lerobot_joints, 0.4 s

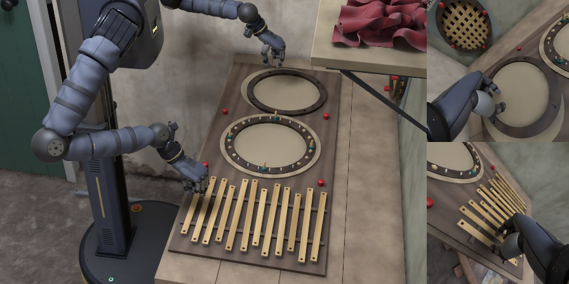R joints -36 48 -18 130 -12 -57 55, 287 -293 62, -1 -13 -99, 100 -4 0, 10, tips 15 29 124, 15 65 126, 6 43 74, -10 40 66, -21 39 59. L joints -6 49 -7 110 35 -57 20, 468 362 124, 0 0 -100, -100 6 0, 12, tips 15 -28 124, 15 -66 126, 6 -44 74, -10 -40 66, -21 -39 60. Torso joints 860. Base. Camera 541 -1525 1285, -12 76 -63, 99 15 -1
{"right_j1.pos": -36.4, "right_j2.pos": 47.7, "right_j3.pos": -17.7, "right_j4.pos": 129.5, "right_j5.pos": -11.7, "right_j6.pos": -56.8, "right_j7.pos": 54.6, "right_grip.pos": 11, "right_thumb_x.pos": 14.7, "right_thumb_y.pos": 29.0, "right_thumb_z.pos": 124.3, "right_index_x.pos": 15.2, "right_index_y.pos": 65.1, "right_index_z.pos": 125.7, "right_middle_x.pos": 6.2, "right_middle_y.pos": 43.3, "right_middle_z.pos": 73.9, "right_ring_x.pos": -10.2, "right_ring_y.pos": 40.3, "right_ring_z.pos": 65.7, "right_little_x.pos": -21.2, "right_little_y.pos": 39.4, "right_little_z.pos": 59.4, "left_j1.pos": -5.9, "left_j2.pos": 49.0, "left_j3.pos": -7.1, "left_j4.pos": 110.0, "left_j5.pos": 35.4, "left_j6.pos": -57.0, "left_j7.pos": 19.5, "left_grip.pos": 12, "left_thumb_x.pos": 15.2, "left_thumb_y.pos": -28.2, "left_thumb_z.pos": 124.3, "left_index_x.pos": 15.4, "left_index_y.pos": -66.0, "left_index_z.pos": 125.9, "left_middle_x.pos": 6.4, "left_middle_y.pos": -43.9, "left_middle_z.pos": 73.9, "left_ring_x.pos": -9.9, "left_ring_y.pos": -40.5, "left_ring_z.pos": 66.2, "left_little_x.pos": -21.4, "left_little_y.pos": -38.9, "left_little_z.pos": 59.5, "t1.pos": 859.9, "forward.pos": 0.0, "left.pos": 0.0, "turn_left.pos": 0.0}

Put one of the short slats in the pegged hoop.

{"right_j1.pos": -38.1, "right_j2.pos": 47.9, "right_j3.pos": -16.0, "right_j4.pos": 127.4, "right_j5.pos": -12.6, "right_j6.pos": -54.8, "right_j7.pos": 56.1, "right_grip.pos": 11, "right_thumb_x.pos": 14.9, "right_thumb_y.pos": 28.7, "right_thumb_z.pos": 124.3, "right_index_x.pos": 15.1, "right_index_y.pos": 65.0, "right_index_z.pos": 125.7, "right_middle_x.pos": 6.1, "right_middle_y.pos": 43.5, "right_middle_z.pos": 73.3, "right_ring_x.pos": -10.3, "right_ring_y.pos": 40.3, "right_ring_z.pos": 65.7, "right_little_x.pos": -20.8, "right_little_y.pos": 39.5, "right_little_z.pos": 59.6, "left_j1.pos": -5.9, "left_j2.pos": 49.0, "left_j3.pos": -7.1, "left_j4.pos": 110.0, "left_j5.pos": 35.3, "left_j6.pos": -57.0, "left_j7.pos": 19.6, "left_grip.pos": 12, "left_thumb_x.pos": 15.0, "left_thumb_y.pos": -28.1, "left_thumb_z.pos": 124.3, "left_index_x.pos": 15.0, "left_index_y.pos": -66.2, "left_index_z.pos": 125.9, "left_middle_x.pos": 6.3, "left_middle_y.pos": -44.1, "left_middle_z.pos": 73.6, "left_ring_x.pos": -9.9, "left_ring_y.pos": -40.5, "left_ring_z.pos": 65.6, "left_little_x.pos": -20.6, "left_little_y.pos": -39.0, "left_little_z.pos": 59.0, "t1.pos": 859.8, "forward.pos": -0.1, "left.pos": 0.0, "turn_left.pos": 0.0}
